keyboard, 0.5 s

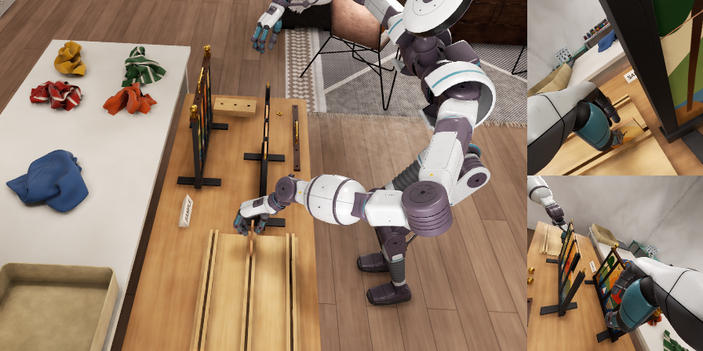R 51 1018 1893, -11 99 -13, -65 -17 -74, 41, tips 21 27 153, 30 88 155, 6 88 154. L 14 1342 1193, -4 100 0, 100 4 -3, 18, tips 21 -39 153, 30 -78 155, 6 -79 155. Base. Camera 1453, 3 67 74, 100 -4 0

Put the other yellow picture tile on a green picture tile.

L> f13 w1
